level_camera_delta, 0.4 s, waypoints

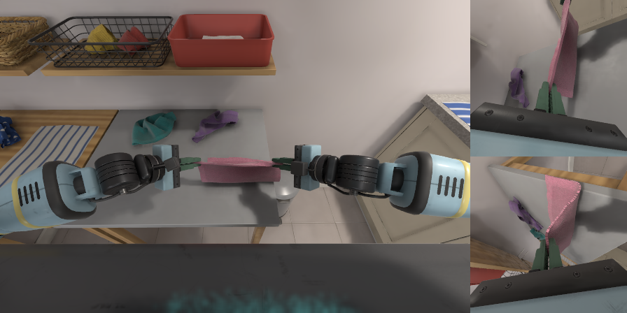R 125 439 321, -63 56 54, 1 71 -71, 4. L -117 438 322, 62 56 56, 0 71 -71, 3. Base. Head 0 52. Camera 580, 0 79 62, 100 0 0

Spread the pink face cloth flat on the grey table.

R500537462508501501499 L500537462507500500501 B500500500 E500500
